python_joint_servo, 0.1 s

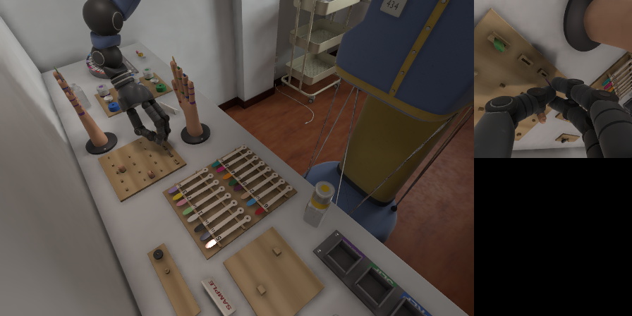R joints 106 49 -124 93 -50 37 1, 788 -284 840, -13 52 -85, -72 54 44, 0, tips 0 -7 175, 15 6 177, -15 4 177. Torso joints 614. Base. Camera 853 332 1365, -32 -58 -75, -85 53 -5
arm.servo_j([1.856, 0.860, -2.168, 1.615, -0.868, 0.643, 0.017])
arm.gripper.move(0.000)
arm.move_thumb(0.000, -0.007, 0.175)
arm.move_index(0.015, 0.006, 0.177)
arm.move_middle(-0.015, 0.004, 0.177)
torso.move(0.614)
base.move(0.000, 0.000, 0.000)

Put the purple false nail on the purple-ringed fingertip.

arm.servo_j([1.864, 0.862, -2.166, 1.617, -0.877, 0.649, 0.017])
arm.move_thumb(0.000, 0.001, 0.171)
arm.move_index(0.015, -0.001, 0.174)
arm.move_middle(-0.015, -0.001, 0.174)
